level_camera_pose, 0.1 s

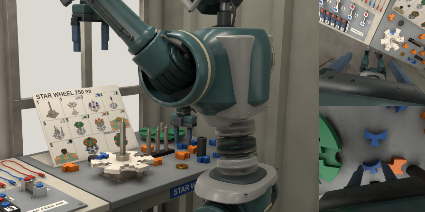R 109 497 1840, 0 100 0, 82 0 -57, 51. L -200 62 1290, 0 100 0, 55 0 84, 110. Base. Camera 527, 0 18 98, 100 -1 0
R527624710500600500582500443051 L450516572500600500555500584110 B500500500

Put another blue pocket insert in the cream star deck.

R527625710500600500582500443051
